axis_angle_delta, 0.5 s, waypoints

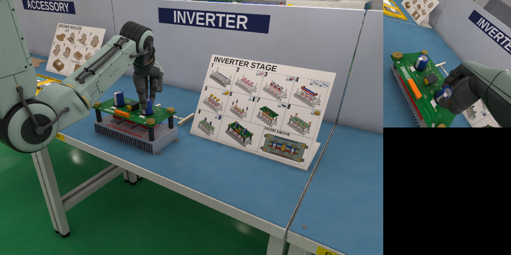R 513 73 148, -1 2 -100, 90 43 0, 25, tips 20 33 148, 31 77 150, 9 78 149, -13 52 67. Base. Camera -146 -539 517, 74 49 -46, 55 -84 0

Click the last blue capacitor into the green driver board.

position: -0.1 0.0 0.1; rotation: -0.12 0.78 0.61 0.2; gripper: 2.9; thumb: 0.0 -0.3 0.0; index: 0.0 0.1 0.0; middle: 0.0 0.1 0.0; ring: 0.0 0.0 0.0
base: 0.0 0.0 0.0
